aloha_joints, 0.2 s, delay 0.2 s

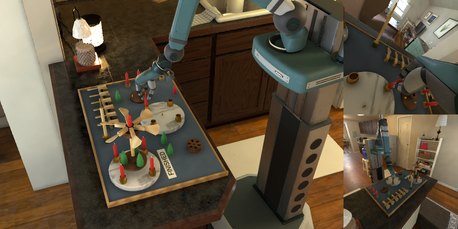R joints 27 50 116 -24 2, 536 -221 1020, 3 0 -100, 88 -47 2, 1, tips 16 35 124, 17 56 125, 7 45 62. Torso joints 885. Base. Camera 955 994 2008, -31 -70 -65, -91 41 -1
[0.465, 0.869, 2.023, -0.419, 0.029, 0.01, 0.016, 0.035, 0.124, 0.017, 0.056, 0.125, 0.007, 0.045, 0.062, 0.885, 0.000, 0.000, 0.000]

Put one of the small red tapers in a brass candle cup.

[0.466, 0.896, 2.010, -0.428, 0.028, 0.00, 0.020, 0.060, 0.114, 0.021, 0.032, 0.114, 0.007, 0.045, 0.063, 0.884, 0.000, 0.000, 0.000]
